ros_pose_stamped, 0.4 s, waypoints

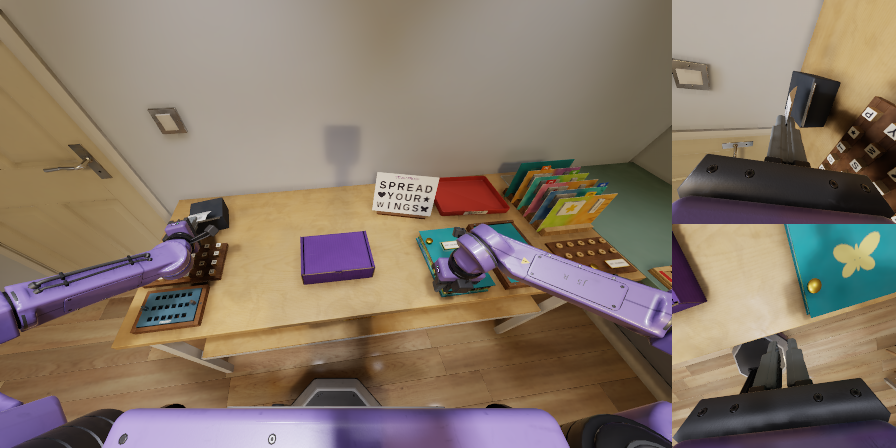R 386 -284 933, 9 0 -100, 0 -100 0, 13. L 592 459 959, 89 30 -34, -32 -11 -94, 0. Base. Head 0 50. Camera 126 0 1502, 64 0 -77, 0 -100 0
right_pose: {position: {x: 0.3865, y: -0.2838, z: 0.9331}, orientation: {x: -0.999, y: 0.000, z: -0.045, w: 0.001}}
right_gripper: {position: 0.0129}
left_pose: {position: {x: 0.5917, y: 0.4587, z: 0.9590}, orientation: {x: -0.666, y: 0.478, z: -0.336, w: 0.465}}
left_gripper: {position: 0.0003}
base: {forward: 0.0000, left: 0.0000, turn_left: 0.000}
head: {pan: 0.000, tilt: 0.874}

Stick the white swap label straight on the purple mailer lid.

right_pose: {position: {x: 0.3875, y: -0.2836, z: 0.9327}, orientation: {x: -0.999, y: 0.000, z: -0.044, w: 0.001}}
left_pose: {position: {x: 0.5930, y: 0.4592, z: 0.9579}, orientation: {x: -0.665, y: 0.478, z: -0.336, w: 0.465}}
left_gripper: {position: 0.0000}
head: {pan: -0.002, tilt: 0.874}
